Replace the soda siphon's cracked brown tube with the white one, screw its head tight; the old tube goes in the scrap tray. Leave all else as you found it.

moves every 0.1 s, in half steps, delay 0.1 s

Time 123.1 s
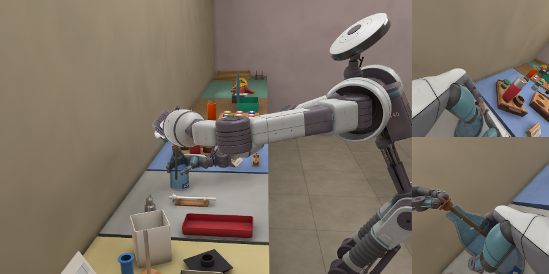C518 R458688698434524429427498568075t525511653i532605654m507607655e608642767 L458647697548566558582491443000t517453652i524427654m509444579e521599559

hold
L494490500
L494474500
L494442500e500470496
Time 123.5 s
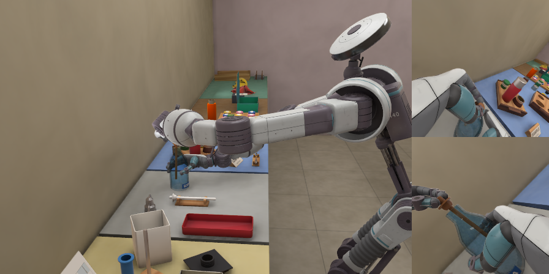C518 R458688698434524429427498568075t525511653i532605654m507607655e608642767 L458644697548566558582491443000t517453652i524427654m509444579e521598559

L494416502e502458494
L494390502e500450498
L496382502e502448498
L496376502e502446502
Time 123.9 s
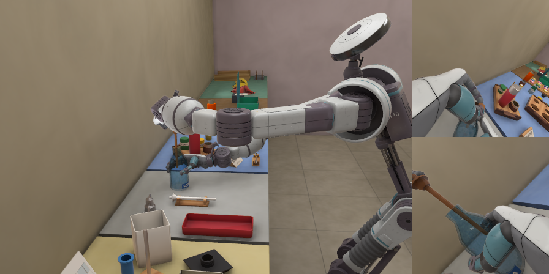C518 R458688698434524429427498568074t525511653i532605654m507607655e608643767 L458624697548566558582491443000t517453652i524427654m509444579e521589559

L496376498500502502500e504448500
R500522500 L509392481497506510500
L527418456495508518500
L549452427492514530500
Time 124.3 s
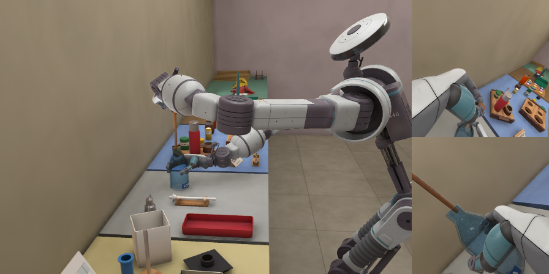C518 R458688698434524429427498568075t525511653i532605654m507607655e608642767 L461602693546570556581494441000t517453652i524427654m509444579e523580555

L563490406491518535500e549498399
L569516399489520537500e558506392
L569526401489520537500e564514394
L569542407489520535500e565524400
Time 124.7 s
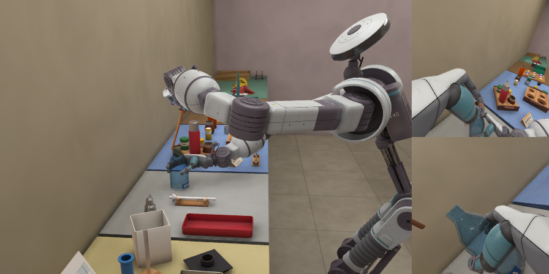C518 R458688697434524429426498568074t525511653i532605654m507607655e608642767 L475602673531583546572510432000t517453652i524427654m509444579e534580534

L566554410489518535500e569530405
L562572414490518531500e570534413
L556580420490516529500
L552588423490516527500
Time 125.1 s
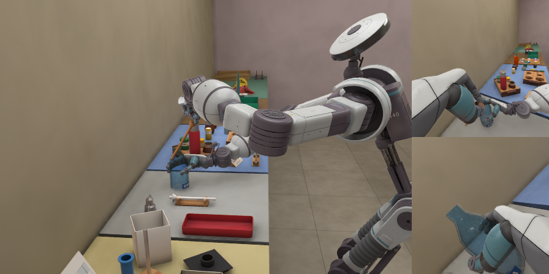C518 R458688698434524429427498568074t525511653i532605654m507607655e608642767 L488615655514592537560522423000t517453652i524427654m509444579e549587516

L551594427490514527500
L551594429492514526500
L551594429492514526500
L551594429492514526500
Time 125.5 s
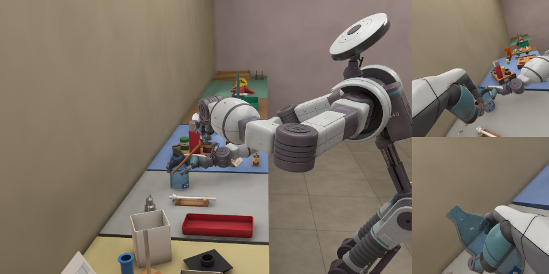C518 R458688698434524429427498568074t525511653i532605654m507607655e608642767 L498633641499595531548528417000t517453652i524427654m509444579e565593503

L551594429492514526500
L551592429492514526500e588516450
L551592429490514527500e592516452
L551590429492514528500e593516458
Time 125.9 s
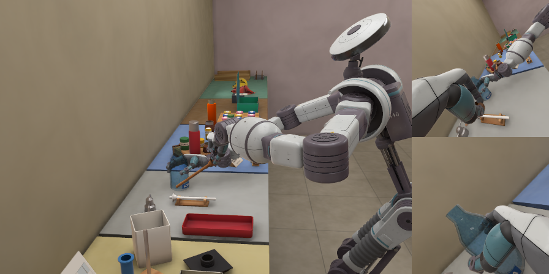C518 R458688698434524429427498568074t525511653i532605654m507607655e607643767 L508651626483595526534531411000t517453652i524427654m509444579e583596492

L549588431492514526500e591508464
L549586431492514526500e590502468
L549586429490512525500e592500470
L551584429492512526500e590502478
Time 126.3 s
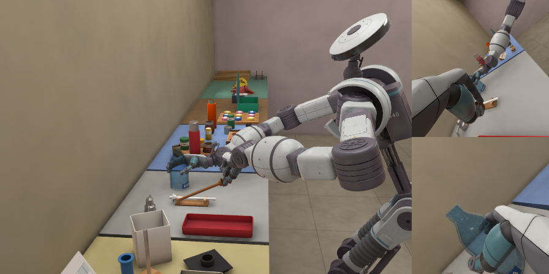C518 R458688698434524429427498568074t525511653i532605654m507607655e608642767 L518668611467591523520531407000t517453652i524427654m509444579e602597485

L549584429492512526500e590504480
L547584431492514526500e597526483
L545582433490514523500e609560490
L536580444493510520500e605578495
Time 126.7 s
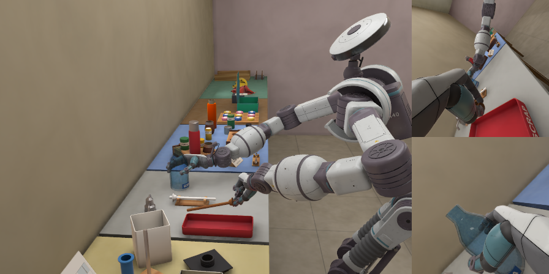C518 R458688698434524429427498568074t525511653i532605654m507607655e608642767 L528685597453585522506528404000t517453652i524427654m509444579e622603482

L527574458495508516500e586574504
L514568479e548558505
L503560492498504504500e518542505
L496546500498502500500e498528506
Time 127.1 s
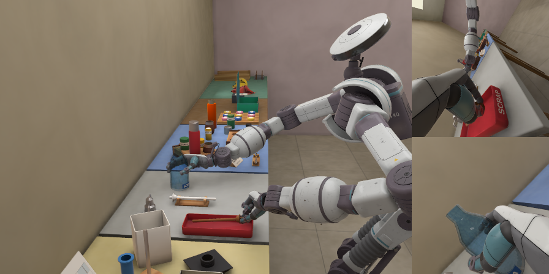C518 R458688697434524429427498568074t525511653i532605654m507607655e608643767 L532698592447582522500527404000t517453652i524427654m509444579e634616483

L496534500e494512502
L498524500e494510504
L498518500e498506500
hold
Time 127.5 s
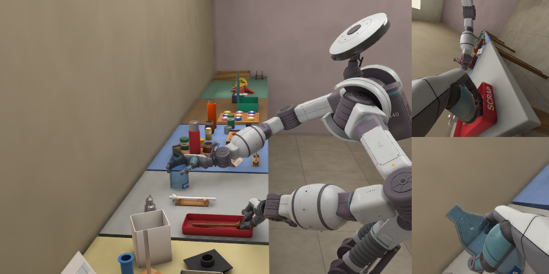C518 R458688698434524429427498568074t525511653i532605654m507607655e608642767 L532703592447582522500526404000t517453652i524427654m509444579e634620484

hold
hold
hold
L498504502
L498506502
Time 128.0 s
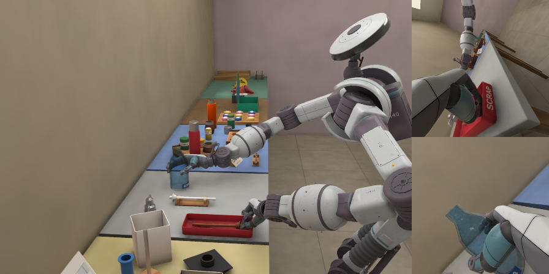C518 R458688698434524429427498568074t525511653i532605654m507607655e608642767 L532703591447582522500526403000t517453652i524427654m509444579e633619484

hold
L496506500
L496506500
hold
